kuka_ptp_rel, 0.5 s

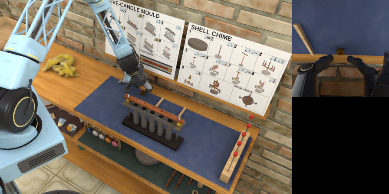R joints -36 53 -20 117 -46 -19 -37, 706 218 63, 38 15 -91, -36 93 0, 40, tips 0 -33 176, 30 125 157, 0 31 178, -30 125 156. Torso joints 595. Camera 79 -702 1078, 42 58 -70, 82 -57 1

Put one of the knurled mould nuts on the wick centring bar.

PTP_REL {A1 -0.05, A2 0.55, A3 -0.04, A4 -0.46, A5 0.23, A6 -0.54, A7 -0.41}
